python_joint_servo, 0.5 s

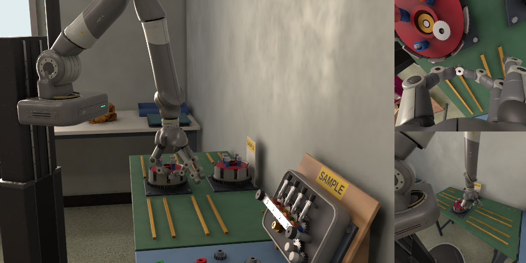R joints -3 40 15 132 -52 14 60, 422 107 85, 1 0 -100, 100 -4 1, 14, tips 0 -21 158, 30 101 174, 0 16 160, -30 105 172. Torso joints 930. Base. Camera 1012 -1365 594, -31 93 -22, 95 32 -1
arm.servo_j([-0.046, 0.693, 0.253, 2.308, -0.907, 0.248, 1.047])
arm.gripper.move(0.014)
arm.move_thumb(0.000, -0.021, 0.158)
arm.move_index(0.030, 0.101, 0.174)
arm.move_middle(0.000, 0.016, 0.160)
arm.move_ring(-0.030, 0.105, 0.172)
torso.move(0.930)
base.move(0.000, 0.000, 0.000)

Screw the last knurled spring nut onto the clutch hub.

arm.servo_j([-0.106, 0.484, 0.375, 2.437, -0.698, 0.343, 1.224])
arm.gripper.move(0.000)
arm.move_thumb(0.000, -0.019, 0.156)
arm.move_middle(0.000, 0.012, 0.157)
